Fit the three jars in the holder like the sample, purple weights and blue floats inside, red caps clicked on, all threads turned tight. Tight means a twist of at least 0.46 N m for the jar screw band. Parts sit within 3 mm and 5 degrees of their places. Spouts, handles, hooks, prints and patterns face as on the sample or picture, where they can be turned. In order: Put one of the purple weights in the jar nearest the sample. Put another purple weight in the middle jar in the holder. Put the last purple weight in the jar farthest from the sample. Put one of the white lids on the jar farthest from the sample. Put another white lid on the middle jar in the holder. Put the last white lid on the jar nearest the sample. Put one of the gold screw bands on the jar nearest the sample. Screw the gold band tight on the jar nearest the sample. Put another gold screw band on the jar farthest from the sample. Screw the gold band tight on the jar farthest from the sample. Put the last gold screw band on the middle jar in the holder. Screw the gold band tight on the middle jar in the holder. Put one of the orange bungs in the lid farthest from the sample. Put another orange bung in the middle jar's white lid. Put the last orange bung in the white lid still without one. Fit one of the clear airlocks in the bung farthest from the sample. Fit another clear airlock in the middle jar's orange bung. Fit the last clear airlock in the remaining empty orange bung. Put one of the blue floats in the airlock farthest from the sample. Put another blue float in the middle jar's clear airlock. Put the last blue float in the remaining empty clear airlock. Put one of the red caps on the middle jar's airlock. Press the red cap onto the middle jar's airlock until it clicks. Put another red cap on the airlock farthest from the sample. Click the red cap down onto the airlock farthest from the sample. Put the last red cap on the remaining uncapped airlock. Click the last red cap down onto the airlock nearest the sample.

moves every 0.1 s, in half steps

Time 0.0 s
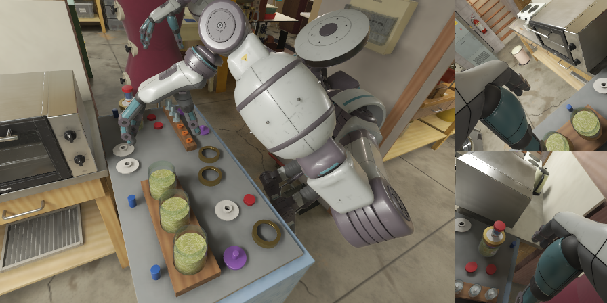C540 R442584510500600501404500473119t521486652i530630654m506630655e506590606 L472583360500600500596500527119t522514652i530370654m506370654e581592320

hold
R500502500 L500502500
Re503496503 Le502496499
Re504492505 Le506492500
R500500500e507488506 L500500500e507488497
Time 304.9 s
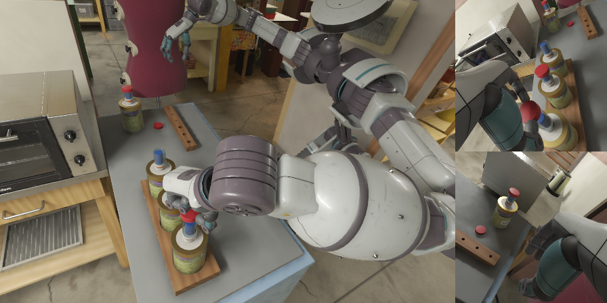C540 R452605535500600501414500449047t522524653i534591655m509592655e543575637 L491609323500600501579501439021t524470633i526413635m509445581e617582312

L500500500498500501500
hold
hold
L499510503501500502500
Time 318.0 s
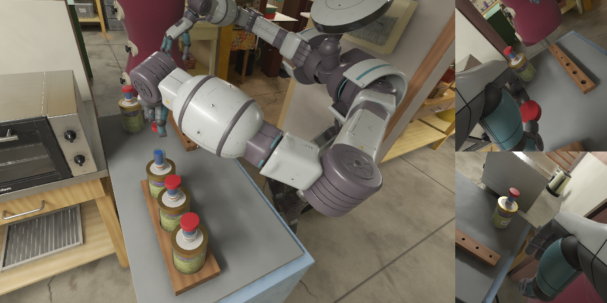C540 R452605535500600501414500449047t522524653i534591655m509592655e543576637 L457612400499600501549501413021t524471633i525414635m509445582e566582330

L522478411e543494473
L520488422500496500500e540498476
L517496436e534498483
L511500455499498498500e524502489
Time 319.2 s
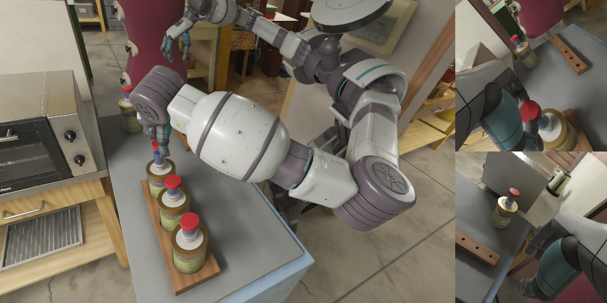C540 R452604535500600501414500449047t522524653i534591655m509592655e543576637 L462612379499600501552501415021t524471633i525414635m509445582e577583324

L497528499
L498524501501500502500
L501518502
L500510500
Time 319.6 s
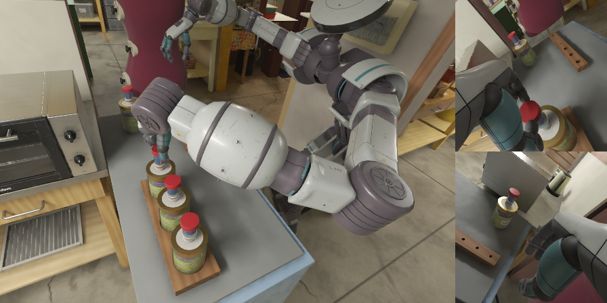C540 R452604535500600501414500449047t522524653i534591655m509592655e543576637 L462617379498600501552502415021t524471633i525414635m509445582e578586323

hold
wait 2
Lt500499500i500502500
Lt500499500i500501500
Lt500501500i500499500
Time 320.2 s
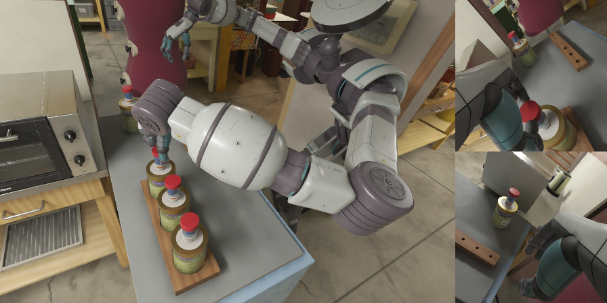C540 R452604535500600501414500449047t522524653i534591655m509592655e543576637 L461617379498600501552502415021t524471634i525413636m509445582e577586324

hold
Lt500502500i500499500
Li500499500
Lt500505500i499496499
Lt500504500
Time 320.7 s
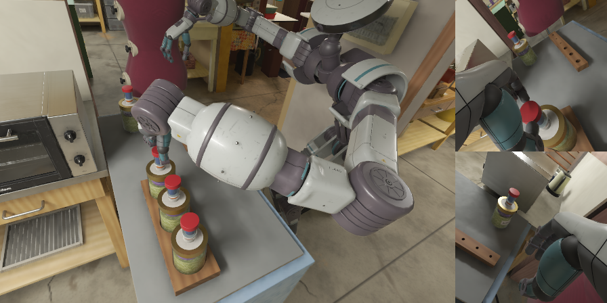C540 R452604535500600501414500449047t522524653i534591655m509592655e543576637 L461617379498600501552502415025t524474634i525411635m509445582e577586324

Lt500502500m500500504
Li500499500m500500507
L500492500m500500508
L500476500m500500506
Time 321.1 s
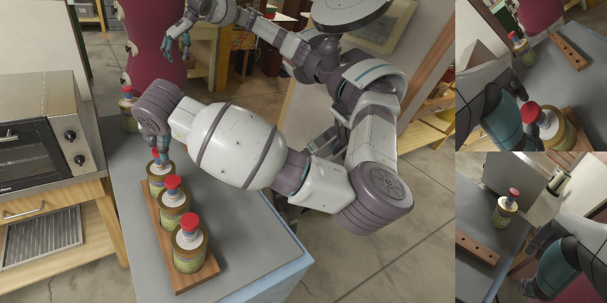C540 R452605535500600501414500449047t522524653i534591655m509592655e543576637 L461617379498600501552502415029t524476634i525408635m509446588e577586324

L500472500t500497499i500503500m500500505
L501482502t501494500i501507501
L500494500t500491500i501510500e502490499
Lt500489500i501511500
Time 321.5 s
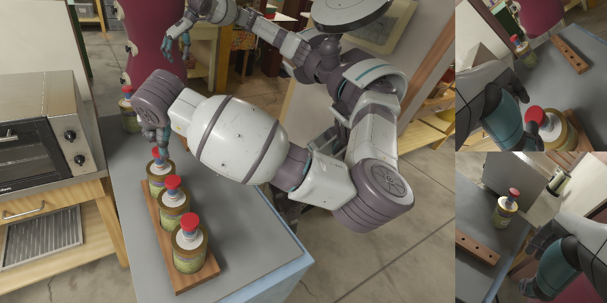C540 R452604536500600501414500449047t522524653i534591655m509592655e543576637 L462613379498600501552502415020t524471633i525415635m509446593e577584324

Lt500491500i501505500
Lt500494500i500505500
Lt500496500i500504500
Lt500506499i500503499m500500499
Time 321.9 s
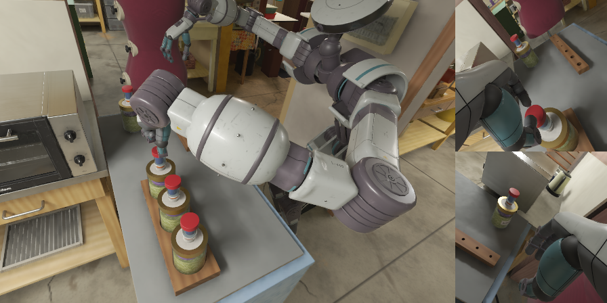C540 R452605535500600501414500449047t522524653i534591655m509592655e543576637 L461613379498600501552502415007t524461634i526422635m509446593e577583324

Lt500499498i501508497m500500497
Lt500501500i500501500m499500500
L500504500t500498501m500500501
L500506500t500498501
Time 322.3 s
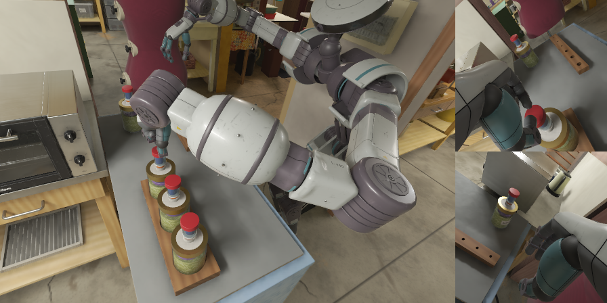C540 R452604535500600501414500449047t522524653i534591655m509592655e543576637 L461613379498600501552502415006t524462633i527425635m508446592e577583324

L500510500t500496499i500503499m500500499
L500514500t501491496i502509496m500501496
L500520500t500499500i500499500m500500501
L500522500i499496502m500500502
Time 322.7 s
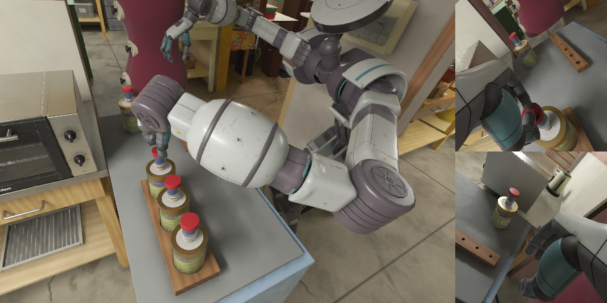C540 R452604535500600501414500449047t522524653i534591655m509592655e543576637 L461616379498600501552502415000t525456631i528430632m508446590e577585324

L500522500
L500532500t499505503i498494503
L499534498i498493504
L497534497t499506504
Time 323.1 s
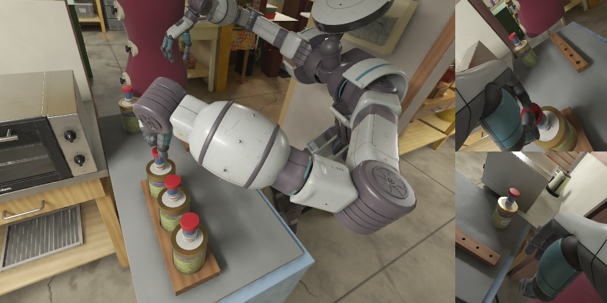C540 R453604536500600501414500449047t522524653i534591655m509592655e543576637 L462616379497600502552503415000t524456630i527428632m508446593e578586323

Lt499507505i498492505
L497534499t500508506i498491506
hold
L497524499t500509507i498490507
L497506499t500510507i498489507
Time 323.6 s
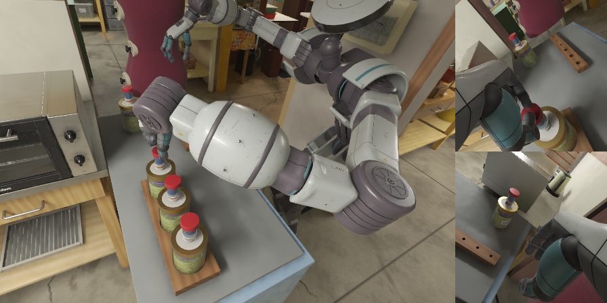C540 R453604536500600501414500449047t522524653i534591655m509592655e543576637 L462616380498600502552503415002t524458633i527425634m508446593e578586323

L497494497t500510506i498489506
L497490497t499508504
L499482498t499507502i498493502e500484500
L500466500t500506499i499496499
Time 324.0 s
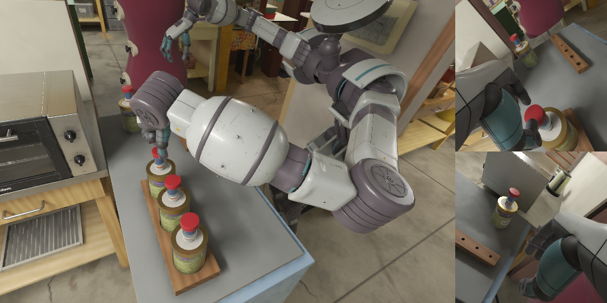C540 R452605535500600501414501449047t522524653i534591655m509592655e543576637 L461613379498600501552502415016t524467638i525416639m508446593e577584324

L501452502t500504497i500498497
L501452502t500504496i500497496
L500464500t501506497i500494497
Lt500505499
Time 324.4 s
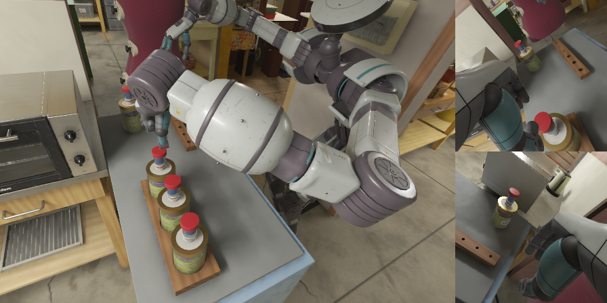C540 R452604536500600501414500449047t522524653i534591655m509592655e543576637 L462603379498600501552502415025t524474633i525410635m508446593e576580324

hold
Lt500501500
hold
L500500500
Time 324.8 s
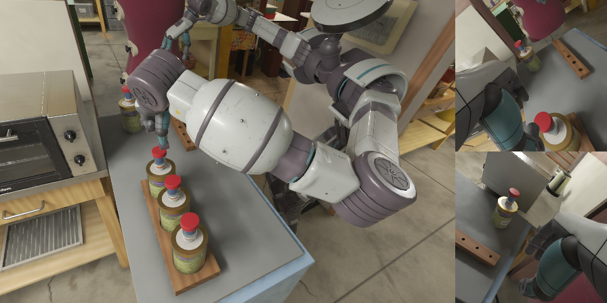C540 R452604535500600501414500449047t522524653i534591655m509592655e543576637 L462604379498600501552502415028t524475633i525408635m508446593e576580324

hold
hold
hold
hold
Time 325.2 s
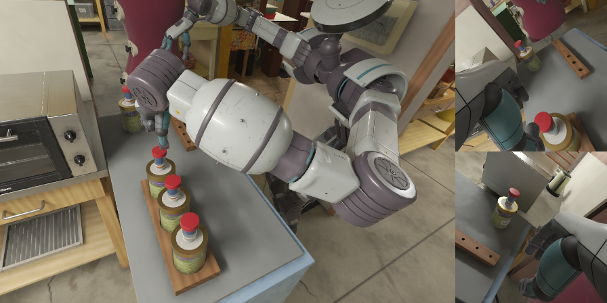C540 R452604535500600501414500449047t522524653i534591655m509592655e543576637 L462603379498600501552502415028t524475633i525408635m508446593e576580325

done
